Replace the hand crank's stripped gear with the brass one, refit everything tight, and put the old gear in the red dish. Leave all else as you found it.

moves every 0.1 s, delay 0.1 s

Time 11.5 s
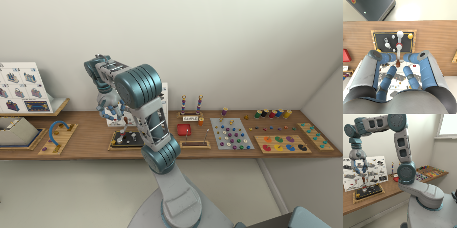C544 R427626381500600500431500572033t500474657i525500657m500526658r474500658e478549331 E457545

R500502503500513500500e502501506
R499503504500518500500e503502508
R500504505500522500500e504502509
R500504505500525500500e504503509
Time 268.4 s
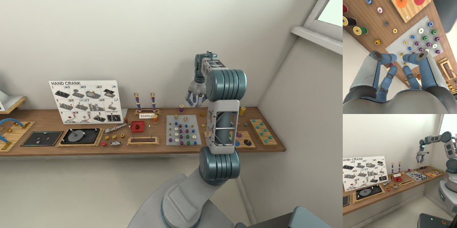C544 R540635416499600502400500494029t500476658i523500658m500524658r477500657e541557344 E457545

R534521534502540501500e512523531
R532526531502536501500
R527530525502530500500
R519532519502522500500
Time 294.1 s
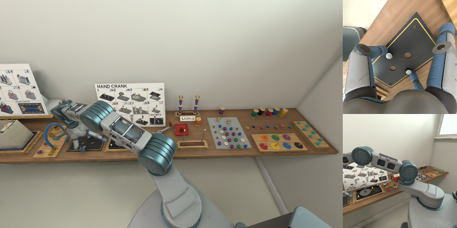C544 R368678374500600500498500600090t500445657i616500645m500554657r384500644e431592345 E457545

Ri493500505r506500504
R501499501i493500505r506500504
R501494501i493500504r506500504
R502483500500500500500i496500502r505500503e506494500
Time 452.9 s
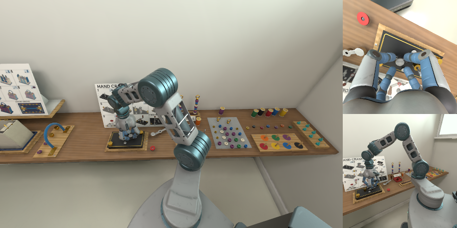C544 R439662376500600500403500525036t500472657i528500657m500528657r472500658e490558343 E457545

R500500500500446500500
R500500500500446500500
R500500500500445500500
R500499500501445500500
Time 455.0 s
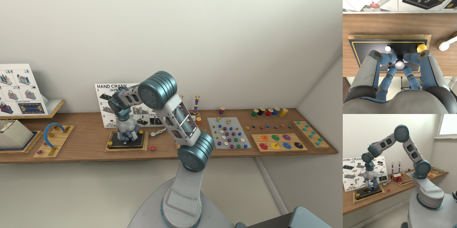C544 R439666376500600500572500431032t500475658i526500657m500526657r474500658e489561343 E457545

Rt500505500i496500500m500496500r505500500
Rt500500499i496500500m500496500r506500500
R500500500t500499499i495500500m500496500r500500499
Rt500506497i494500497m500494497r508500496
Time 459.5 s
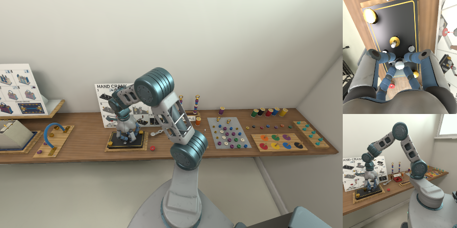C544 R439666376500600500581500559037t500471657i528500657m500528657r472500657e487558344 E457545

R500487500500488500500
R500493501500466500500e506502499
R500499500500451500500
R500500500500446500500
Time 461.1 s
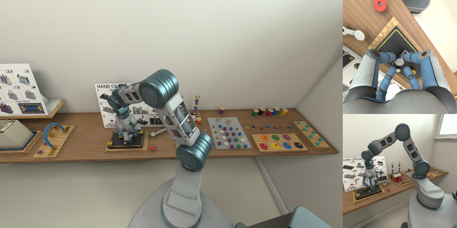C544 R439662376500600500401500485036t500472657i528500657m500528658r472500657e491559343 E457545

R500500500500445500500
R500500500501445500500
R500500500501446500500e502503499
R500500500500446500500
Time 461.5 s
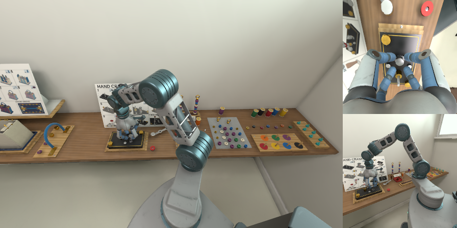C544 R439662376500600500443500418036t500472657i528500657m500528658r472500657e491559343 E457545

R500500500500445500500
R500500500500445500500
R500500500500445500500
R501499500500446500500
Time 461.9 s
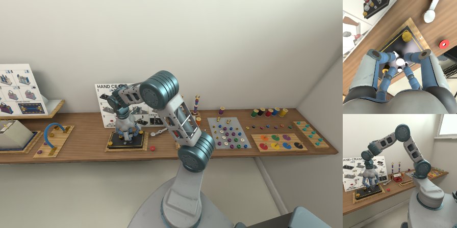C544 R439663376500600500521500402036t500472657i528500657m500528658r472500657e491560343 E457545

R500504500501458500500
R500511499501479500500
R500512500500494500500
hold
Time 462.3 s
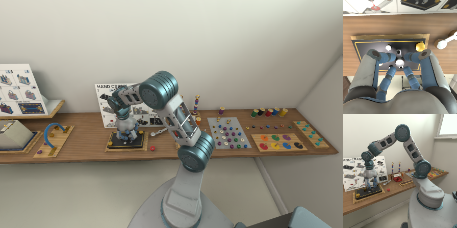C544 R439664376500600500571500429036t500472657i528500657m500527658r472500657e490561343 E457545

R500501500
hold
hold
Rt500504501i496500501m500494500r505500500
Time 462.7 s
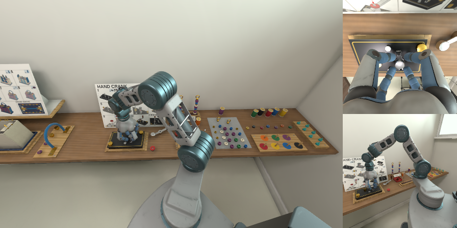C544 R439666376500600500572500431036t500472657i528500657m500527658r472500657e489561344 E457545

hold
Rt500505500i496500500m500494500r505500500
Rt500506500i494500500m500494500r505500500
Rt500506500i494500500m500494500r505500500
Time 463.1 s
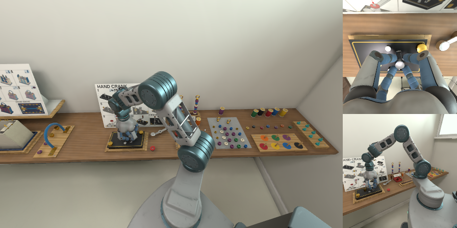C544 R439666376500600500572500430025t500477658i524500658m500521658r477500657e489561344 E457545

Rt500505500i495500500m500499500r505500500
Rt500502499i498500499m500497498r501500499
Rt500511494i485500492m500483491r514500492
Rt500519489i473500484m500470482r527500484
Rt500525485i465500477m500462475r535500477
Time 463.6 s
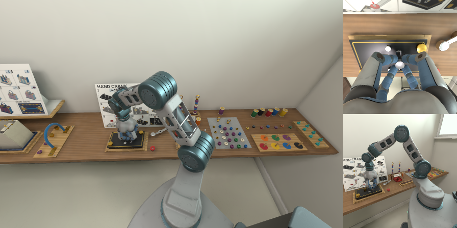C544 R439666376500600500572500430020t500480658i520500657m500520658r480500657e489561344 E457545

R500499500500512500500i466500477r533500478e503503499
R500499500500534500500m500464475
R500499500500549500500t500523486
R500499500500554500500
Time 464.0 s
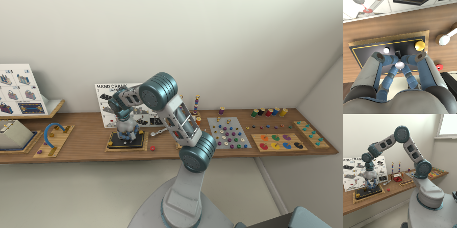C544 R439666376500600500554500416017t500482657i519500657m500518657r482500656e490562343 E457545

R500499500500555500500
R500499500500555500500
R500500501500556499500
R500499501500556499500
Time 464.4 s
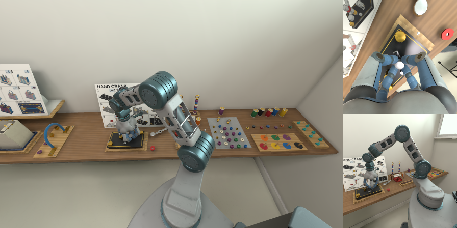C544 R439666376499600500488500401017t500481657i518500657m500517657r481500657e490561344 E457545

R500499501499556499500e500502501
R500500501499555500500
R500499501500555500500
R500499501500555499500
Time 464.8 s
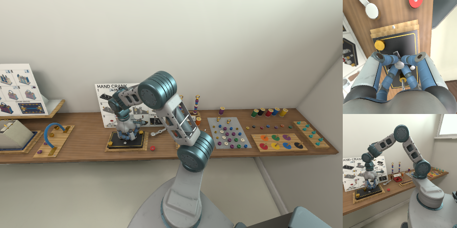C544 R439666376500600500413500450017t500481657i518500657m500517657r482500657e489561344 E457545

R501500501500555500500
R501500501500555500500
R500500501499556499500i468500478r534500476
R501500501499555499500e499501501
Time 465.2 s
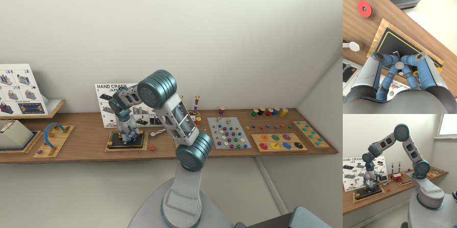C544 R439666376499600500404499528017t500481657i518500657m500518658r481500657e489560344 E457545

R501499500499555500500
R501499500500555500500
R501500500500555499500
R501500500499555500500
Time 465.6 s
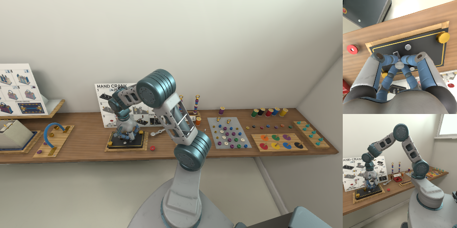C544 R439666376500600500455500589017t500481657i518500657m500517657r481500657e488559343 E457545

R501500500499555500500e501500501
R500500501500556499500
R500500500499556498500
R500500500500555500500
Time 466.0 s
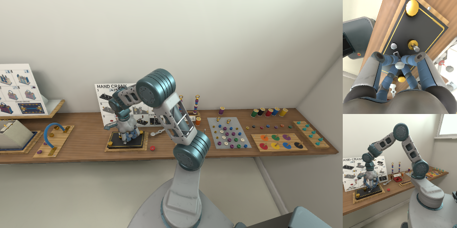C544 R439666376499600500524500597017t500482656i518500657m500518657r482500656e488559344 E457545

R500500500500543500500
R500500500500521500500
hold
hold
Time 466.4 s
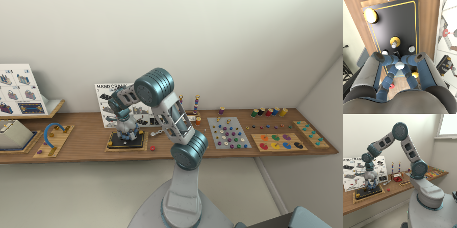C544 R439666376500600500581500559017t500482656i518500657m500518657r482500657e487558344 E457545

Rt500517491i475500484m499472483r526500484
R500500500499500500500t500506497i491500495m500490495r509500495
Rt500499500i501500500m500501500r499500500
Rt500497500i503500500m500503500r497500500
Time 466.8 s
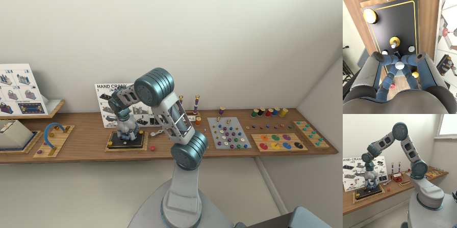C544 R439666376500600500581500559019t500481657i519500657m500519658r480500657e487558344 E457545

Rt500496500i505500500m500505500r496500500
R500500500t500492500i508500500m500509499r492500500
Rm500510499r494500500
Rt500496501m500506500
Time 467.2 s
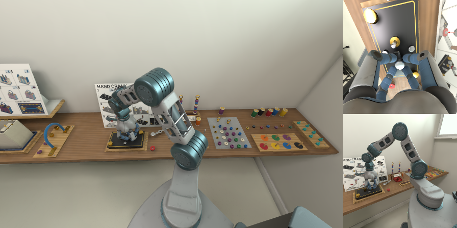C544 R439666376500600500581500559032t500474657i525500657m500526657r474500657e487558344 E457545

R500499500m500501500
R500492500
R500486500500496500500
R500489500500478500500
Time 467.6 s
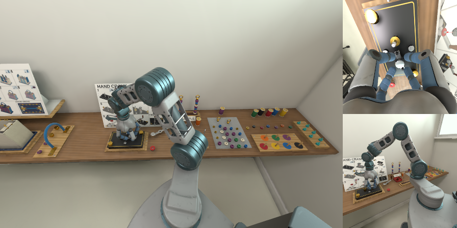C544 R439664376500600500581500559038t500472658i528500657m500529657r472500657e488558343 E457545

R500496500500457500500e504502499
R499500500500447500500e503504500
R500500500500446500500
R500500500500445500500
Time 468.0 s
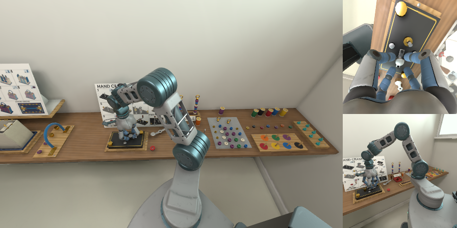C544 R439662376500600500531500595038t500472658i528500657m500528657r472500657e489558343 E457545

R500500500500445500500
R500500500500445500500
R500500500500445500500
R500500500500446500500
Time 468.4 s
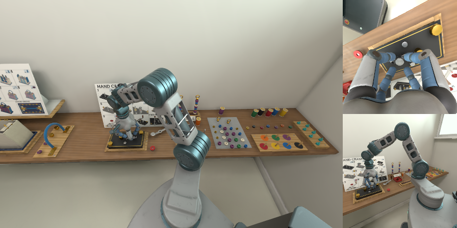C544 R439662376500600500452500588038t500472658i528500657m500528657r472500657e490558343 E457545

R500500500500446500500
R500500500500445500500e503504500
R500500500500445500500
R501500500500445500500
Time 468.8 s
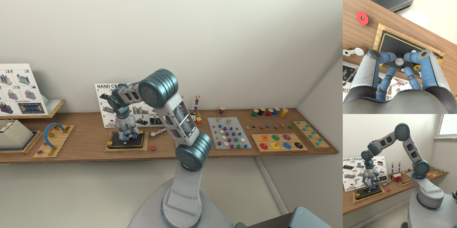C544 R439662376500600500406500535038t500472658i528500657m500528657r472500657e490559343 E457545

R499500500500445500500
R499500500501446500500
R500500500501446500500
R501500499500445500500
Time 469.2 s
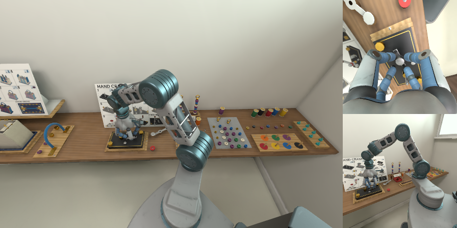C544 R439662376500600500410500456038t500472658i528500657m500528657r472500657e490559343 E457545

R500500500500445500500
R500500500500446500500e502503500
R500500500500446500500
R501500500500445500500
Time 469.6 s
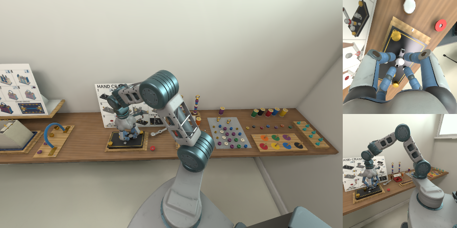C544 R439663376500600500480500402038t500472658i528500657m500528657r472500657e491560343 E457545

R500500500501445500500
R500500500501445500500
R500501500500449500500
R500507500500468500500
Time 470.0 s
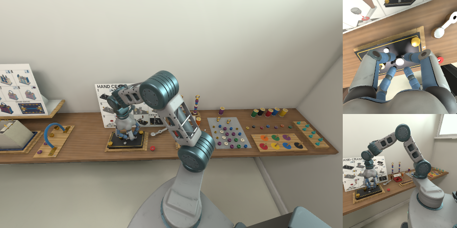C544 R439663376500600500557500418038t500472658i528500657m500528657r472500657e491560343 E457545

R500512500
R500510500
R500504500500500500500
R500500500
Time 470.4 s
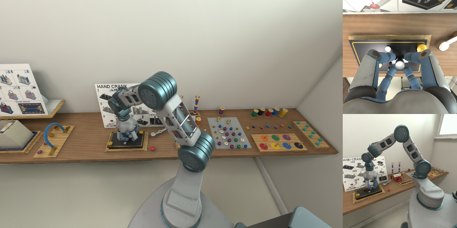C544 R439666376500600500572500430038t500472658i528500657m500528657r472500657e489561343 E457545

hold
Rt500506499i496500500m500496500r504500500
hold
Rt500505500i496500500m500496500
Rt500504500i496500500m500496500r504500500
